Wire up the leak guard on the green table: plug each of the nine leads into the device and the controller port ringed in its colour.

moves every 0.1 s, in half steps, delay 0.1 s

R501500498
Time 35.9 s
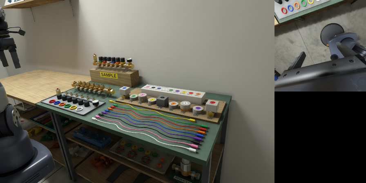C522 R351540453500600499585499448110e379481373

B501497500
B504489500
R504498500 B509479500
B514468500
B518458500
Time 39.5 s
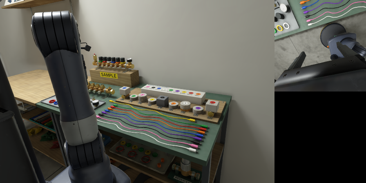C522 R428562441500600499585499447110e456504361

hold
hold
R517500515503514499460
R531502532504528497460
R539502542505540496460
R541502543505550494460
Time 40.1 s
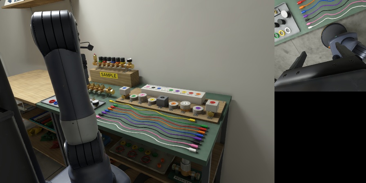C522 R430562443501600501581500442103e455503363

R540502541508554493460
R538502540506554492460
R536502539506554492460
R538502540504554493462
R540502541504552493500
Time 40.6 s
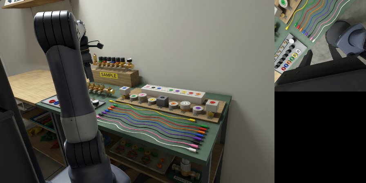C522 R441563456509600504541500409053e453503370

R542502541503550490500
R537502537502542492500
R531502532501530494500
R521500520502518496500
R513500509501510498500
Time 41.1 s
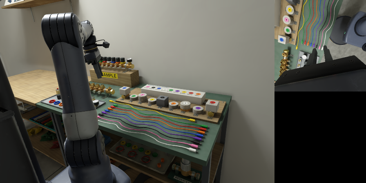C522 R451563467517599500501500400024e451504382

hold
R502500501
hold
R501500498
hold
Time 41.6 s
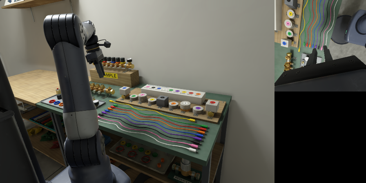C522 R453563468517598500497500400024e451504384

hold
hold
R502498496
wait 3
R501504507501508512500
R501512516502516523500
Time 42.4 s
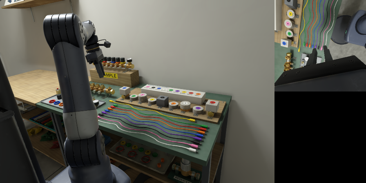C522 R453563468516599500496500400024e451504384

R501528534504522531500
R500540552508528538500
R501548564509530540500
R502554566510530541500
R500560570516532539500
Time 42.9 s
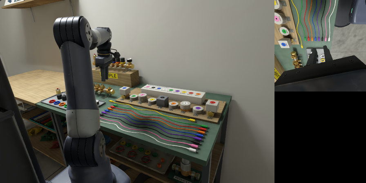C522 R452573481484599504472500404024e454506393

R499562572518532539500
R501564572519530537500
R502568575521530538500
R499572576524530537500
R500574574526530533500
